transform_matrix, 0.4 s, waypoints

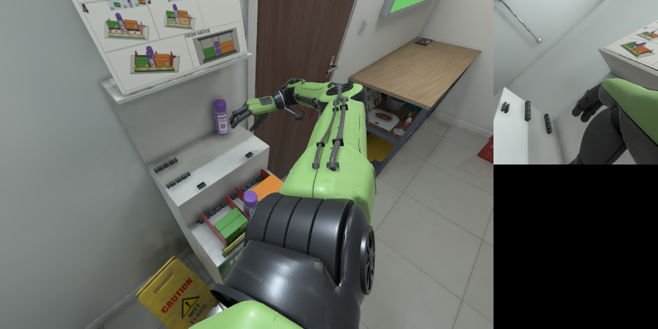R 383 -596 1138, 52 25 -82, 50 68 53, 74, tips 15 3 125, 24 91 125, 6 91 125, -10 40 66. Base. Head -62 48. Camera 89 -71 1597, 31 -59 -74, -88 -47 0
matrix: -0.688 0.502 0.524 0.383 0.687 0.683 0.248 -0.596 -0.233 0.530 -0.815 1.138; gripper: 0.074; thumb: 0.015 0.003 0.125; index: 0.024 0.091 0.125; middle: 0.006 0.091 0.125; ring: -0.010 0.040 0.066
base: 0.000 0.000 0.000
head: -1.081 0.837

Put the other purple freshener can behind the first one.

matrix: -0.688 0.500 0.526 0.382 0.685 0.687 0.242 -0.596 -0.240 0.526 -0.816 1.139; thumb: 0.015 0.002 0.125
base: 0.016 0.001 0.130
head: -1.079 0.837
